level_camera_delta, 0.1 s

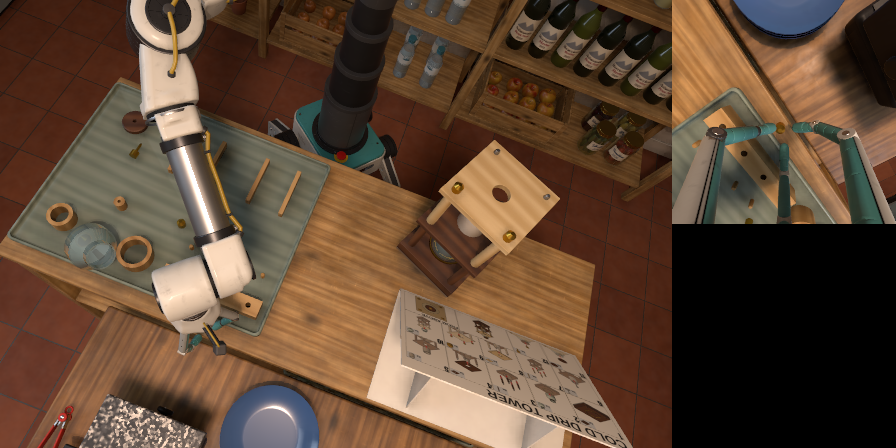R -116 993 186, 0 100 0, -99 0 -12, 29, tips 0 -20 199, 18 11 199, -18 11 199. Base. Camera 1037, 13 91 39, 99 -15 0

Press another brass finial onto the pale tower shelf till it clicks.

R500500500500500500501t500500500i500500500m500500500 B500500500
